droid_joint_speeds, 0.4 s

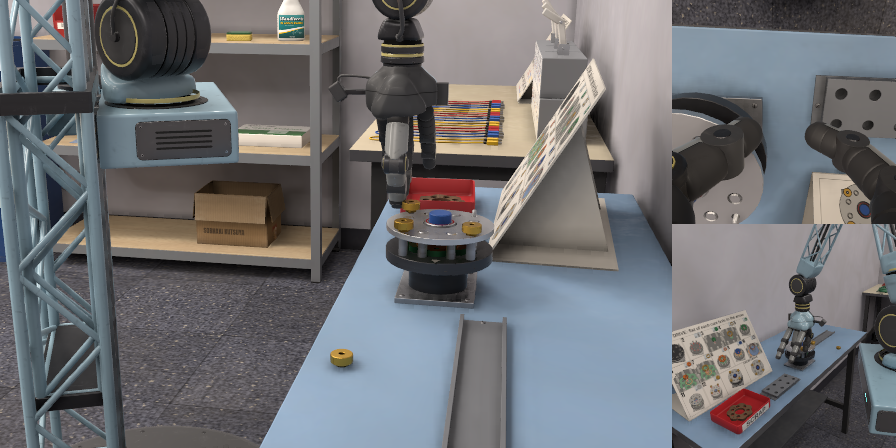R joints 52 16 17 139 -11 26 -91, 390 -244 120, 0 0 -100, 41 91 0, 31, tips 0 -28 176, 30 124 157, 0 26 178, -30 125 157. Torso joints 484. Camera 20 -1410 426, 22 93 -28, 97 -23 0

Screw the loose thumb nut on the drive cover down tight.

[0.05, 0.12, -0.03, -0.21, -0.02, 0.10, -0.07, 0.79, 0.000, -0.005, 0.001, 0.000, 0.000, 0.000, 0.000, 0.000, 0.000, 0.000, 0.000, 0.000, 0.000]
